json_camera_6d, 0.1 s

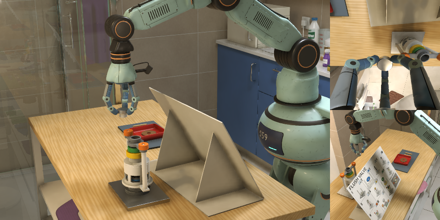R -129 -3 1551, 2 95 31, -10 31 -95, 32, tips 0 -24 146, 20 12 146, -22 12 146. Base. Camera 695, -2 -95 -30
{"arm": {"position": [-0.129, -0.003, 1.551], "rotation": [0.994, 0.011, -0.104, -0.103, 0.306, -0.946], "gripper": 0.032, "thumb": [0.000, -0.024, 0.146], "index": [0.020, 0.012, 0.146], "middle": [-0.022, 0.012, 0.146]}, "base": [0.000, 0.000, 0.000]}

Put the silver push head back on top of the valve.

{"arm": {"position": [-0.108, 0.017, 1.495], "rotation": [0.994, 0.007, -0.105, -0.103, 0.301, -0.948], "gripper": 0.018, "thumb": [0.000, -0.014, 0.142], "index": [0.006, 0.004, 0.140], "middle": [-0.008, 0.005, 0.140]}, "base": [0.000, 0.000, 0.000]}
